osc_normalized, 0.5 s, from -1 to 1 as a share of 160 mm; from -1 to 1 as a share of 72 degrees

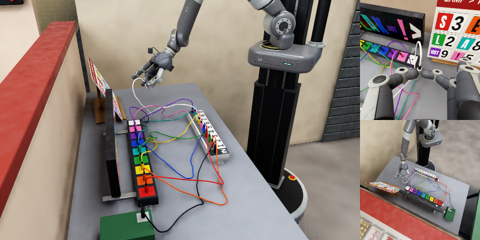R 433 -490 995, 64 -29 -71, -48 -88 -7, 4, tips 0 -15 159, 30 102 174, 0 12 161, -30 94 176. Base. Camera 1479 369 1535, -74 -47 -48, -53 85 -1

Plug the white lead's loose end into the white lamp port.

[0.546, -0.011, -0.304, -0.150, -0.193, 0.018, 1.00, 0.000, 0.000, 0.000, 0.000, 0.000, 0.000, 0.000, 0.000, 0.000, 0.000, 0.000, 0.000, 0.000, 0.000, 0.000]
